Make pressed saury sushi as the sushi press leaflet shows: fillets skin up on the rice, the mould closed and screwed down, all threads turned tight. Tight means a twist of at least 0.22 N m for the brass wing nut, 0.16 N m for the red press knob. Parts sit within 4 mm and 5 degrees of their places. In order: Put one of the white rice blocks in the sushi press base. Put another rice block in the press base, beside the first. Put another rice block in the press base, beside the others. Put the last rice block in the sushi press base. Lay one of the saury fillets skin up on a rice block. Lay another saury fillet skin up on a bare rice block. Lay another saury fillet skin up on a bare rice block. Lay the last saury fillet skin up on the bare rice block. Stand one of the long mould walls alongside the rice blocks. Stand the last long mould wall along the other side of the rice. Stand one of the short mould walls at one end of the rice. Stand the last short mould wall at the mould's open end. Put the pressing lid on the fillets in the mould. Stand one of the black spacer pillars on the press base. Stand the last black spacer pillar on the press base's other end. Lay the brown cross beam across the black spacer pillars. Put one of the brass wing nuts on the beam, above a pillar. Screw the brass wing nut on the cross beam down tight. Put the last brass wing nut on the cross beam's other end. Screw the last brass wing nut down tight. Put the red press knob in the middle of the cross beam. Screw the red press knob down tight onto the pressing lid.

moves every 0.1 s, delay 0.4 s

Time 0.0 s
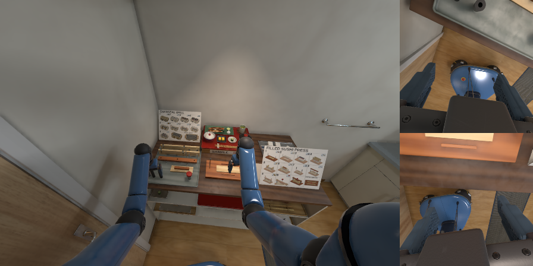C541 R558682369500600500599500516094e553648294 L426688363500600500599500516094e437642285 E491541

hold
R497494505504500500500 L505497495501501500500
R494484514510500500500 L513494488502502499500
R489472523512500500500 L523491479504504498500
R485463530510500500500 L531487471505505497500
R482457534508500501500 L537485467507506497500
R481455537507500501500 L540484466510507497500
R481454538506500501500 L540484465510507497500
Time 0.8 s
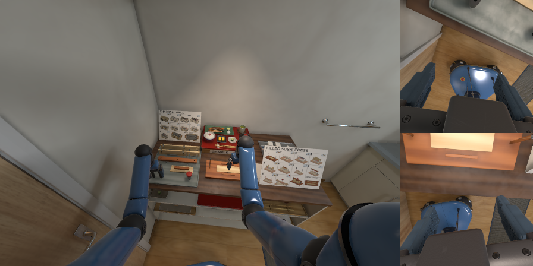C541 R556678374500600509599498516094e553648293 L430686360501600502599499513094e438645282 E491541

R481453537506499501500 L540483465509507496500
R480453536504499501500 L541483464508507496500
R480454535502500501500 L541483463507507496500
R481454535 L541483464507507496500
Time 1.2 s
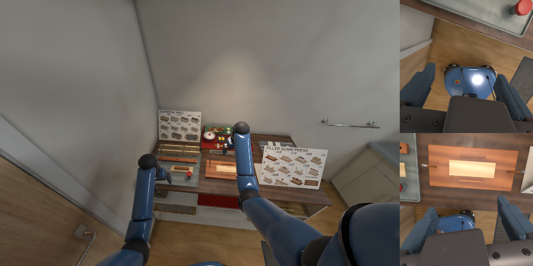C541 R548659390499598521599498516094e550641305 L447679345506599515600494503094e443653266 E491541

R481454535500500500500 L542483464507507496500
R483457533498500500500 L540484465505506497500
R484461530496500500500 L537485466504506497500
R486469525495500500500 L536486468504506497500
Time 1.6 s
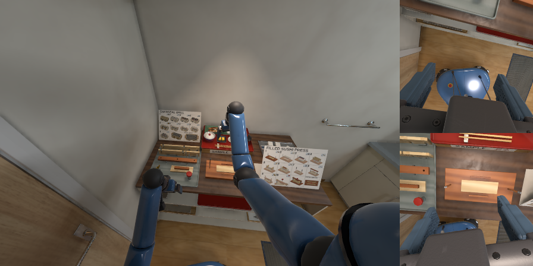C541 R539638406498597526599498516094e546625320 L465672330513596526599489492094e447658249 E491541

R490482517494500500500 L535486468503506497500
R494494510494500500500 L532489471503506498500
L523498479502504499500
R500500501499499500500 L514504488500502500500
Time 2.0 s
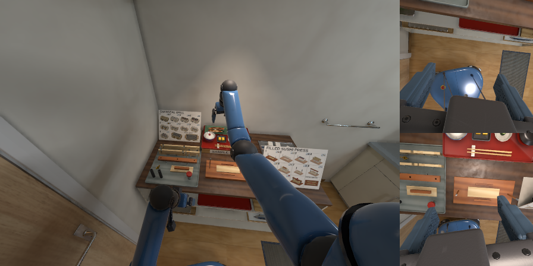C541 R532620420498598521599499516094e541599334 L482665314520592533597486481094e446660238 E491541

L507504495
hold
L500500500500501499500
hold
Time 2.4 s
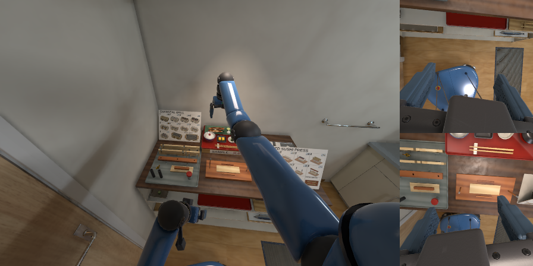C541 R529617423498599514599500516094e540579339 L493662304524591535595485474094e445660233 E491541

L500500499500500500500
hold
hold
R500500500 L500500500
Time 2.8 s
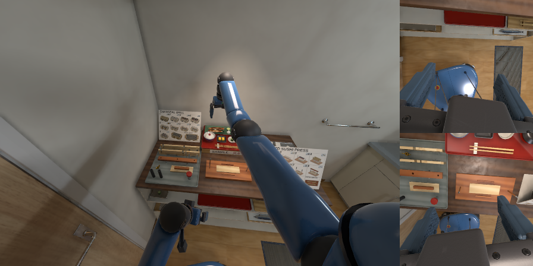C541 R529617424498599513599500517094e540578338 L494663303525591535595484473094e444660232 E491541

R500503500e500506500 L500503500e500504501
R499508500e500511500 L500509500e500509501
R499514500e500516500 L500514500e500515501
R500519500e500520500 L500518500e500519500
R500523500e500524500 L500523500e499521499
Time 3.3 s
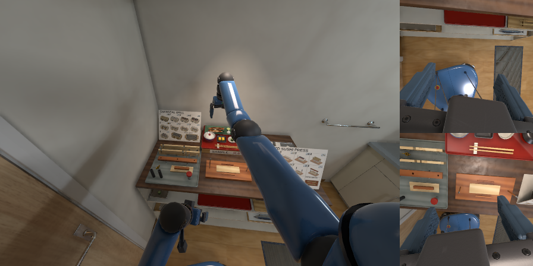C541 R529617424498599514599500517094e540578339 L494663303524591535595485473094e444660232 E491541

R500526500e500526499 L500527500e498521497
R500525500e500525500 L500525500e498521497
R500522500e500522500 L500521500e500520499
R500520499e500521500 L500519500e500520500
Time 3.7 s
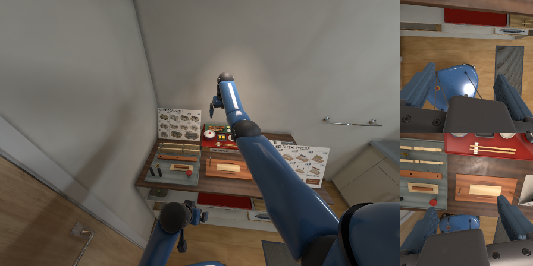C541 R529617424498599514599500517094e540579339 L494663303524591535595485473094e444660232 E491541

R500518499e500520500 L500518499e501520501
R500519500e500520500 L500519499e501520501
R500520500e500521500 L500520500e500521500
R500521500e500522500 L500521500e500521500
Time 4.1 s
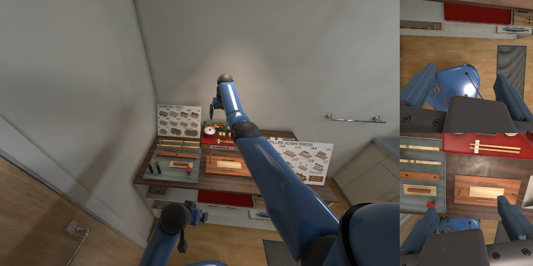C541 R529619424498599514599500517094e540580338 L494665303524591535595485473094e444660231 E491541

R500520500e500521500 L500520500e500521500
R500520500e500521500 L500520500e500520501
R500520500e500521500 L500521500e500520500
R500520500e500521500 L500520500e500520500
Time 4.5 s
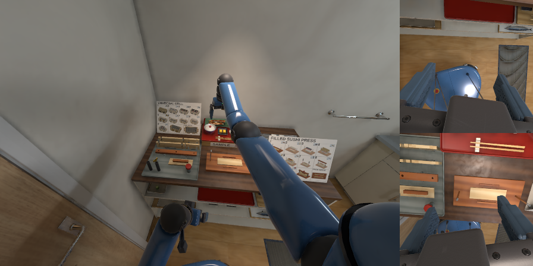C541 R529619424498599514599500517094e540580339 L494664303524591535595485473094e444660231 E491541

R500519500e500520500 L500519499e500520501
R500520500e500522500 L500520499e500520500
R500520499e500522500 L500520500e500520500
R500518499e500520500 L500518500e501520501
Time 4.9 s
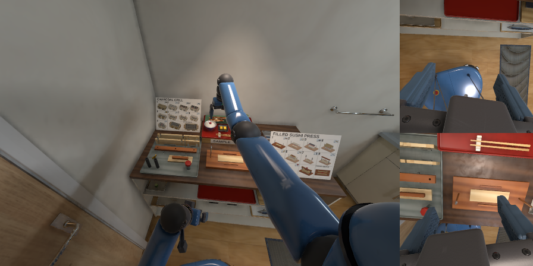C541 R529619424498599514599500517094e540580338 L494665303524591535595485473094e444660231 E491541

R500514500e500517500 L500514500e503520504
R500509500e500511500 L500509500e503516504
R500504500 L500504500
hold
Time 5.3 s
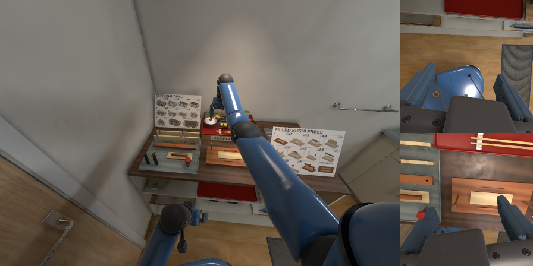C541 R529619423498599514599500517094e540580338 L494664303524591535595485473094e444660231 E491541

hold
hold
hold
hold
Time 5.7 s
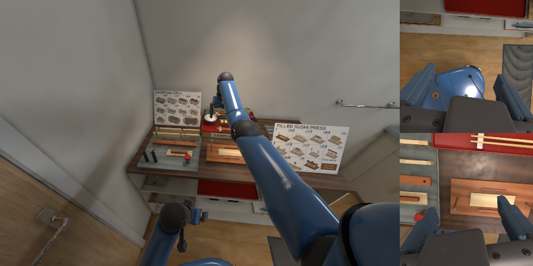C541 R529617423498599513599500517094e540578338 L494662303524591535595485473094e445660232 E491541

B500499500
B500496501
B499493501
B498490501
B498487501
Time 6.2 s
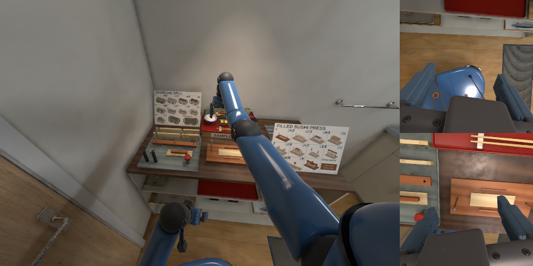C541 R529617424498599514599500517094e540578339 L494663303524591535595485473094e444660232 E491541

B498485502
B498482503
B497479503
B497476504
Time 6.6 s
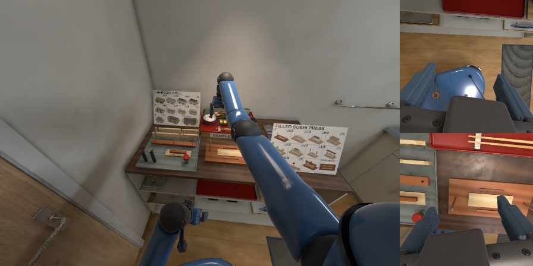C541 R529617424498599514599499517094e539578339 L494663303524591535595484473094e444660232 E491541

B496474504
B496472504
B496469504
B496466505
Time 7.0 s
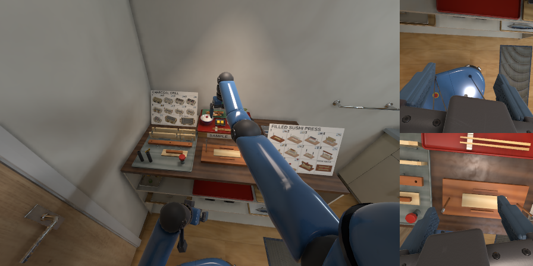C541 R529617424498599514599499517094e539578338 L495663303525591535595484473094e444660232 E491541

B495464505
B495462505
B494460506
B494457507
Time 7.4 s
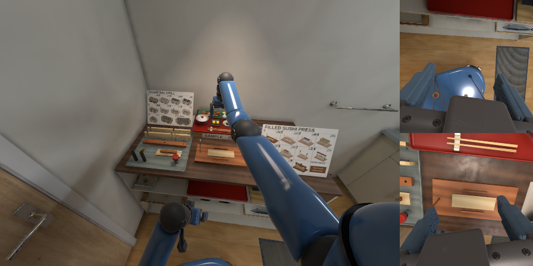C541 R529617424498599514599500517094e538578339 L494663303524591535595485473094e443660232 E491541

B494455507
B494453506
B494452506
B493450507
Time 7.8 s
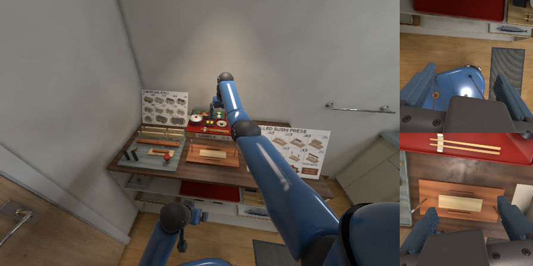C541 R529617424498599513599500517094e538578338 L494663303524591535595485473094e442660232 E491541

B493448508
B493446508
B493445508
B493444508
